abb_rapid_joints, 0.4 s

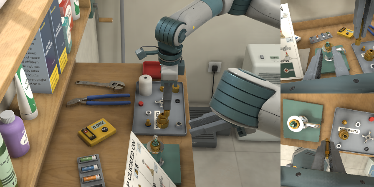R joints 104 18 -95 83 -77 90 -125, 660 -56 1003, 1 0 -100, 16 -99 0, 11. L joints 113 6 -118 137 46 -108 142, 566 44 1010, 90 14 -42, 16 -99 0, 26. Torso joints 641. Base. Camera 554 853 1775, 16 -76 -62, -98 -20 -1
T_ROB_R: MoveAbsJ [103.9,18.4,-95.5,82.8,-77.3,90.4,-125.4], vmax, fine, tool0;
T_ROB_R: g_MoveTo 10.8;
T_ROB_L: MoveAbsJ [112.5,5.6,-117.6,137.5,45.9,-108.4,142.3], vmax, fine, tool0;
T_ROB_L: g_MoveTo 26.2;
Set_torso [640.9];
Set_base [0.0,0.0,0.0];

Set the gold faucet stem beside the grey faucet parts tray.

T_ROB_R: MoveAbsJ [101.4,32.6,-96.7,93.5,-80.6,89.0,-128.9], vmax, fine, tool0;
T_ROB_R: g_MoveTo 0.0;
Set_base [-0.1,0.2,0.0];
